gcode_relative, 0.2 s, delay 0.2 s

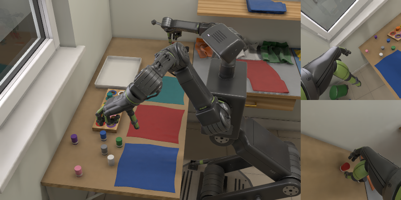R 376 -713 71, -2 -14 -99, -26 -96 14, 46, tips 15 16 124, 24 78 126, 6 77 125, -9 40 66, -21 39 60. L 349 474 393, 0 0 -100, -100 0 0, 96, tips 15 12 123, 23 -106 124, 6 -106 125, -10 -40 66, -22 -39 60. Base. Camera 52 1250 1141, 19 -76 -62, -97 -23 -1

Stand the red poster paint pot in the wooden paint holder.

T1 G91 G1 X-0.7 Y-1.0 Z-12.8 A0.0 B0.0 C0.0 S46.2
